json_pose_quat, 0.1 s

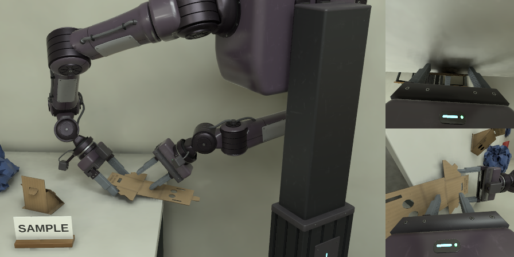R 285 238 40, 51 57 -64, 43 48 77, 45. L 341 298 17, -48 -52 -71, 74 -67 -1, 94. Base. Camera -831 787 660, 79 -49 -36, -53 -85 1
{"right": {"position": [0.285, 0.238, 0.040], "rotation": [0.151, 0.324, 0.846, 0.397], "gripper": 0.045}, "left": {"position": [0.341, 0.298, 0.017], "rotation": [0.152, 0.845, 0.373, -0.352], "gripper": 0.094}, "base": [0.000, 0.000, 0.000]}

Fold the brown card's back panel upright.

{"right": {"position": [0.285, 0.238, 0.033], "rotation": [0.151, 0.324, 0.846, 0.396]}, "left": {"position": [0.336, 0.295, 0.019], "rotation": [0.155, 0.843, 0.375, -0.354]}}
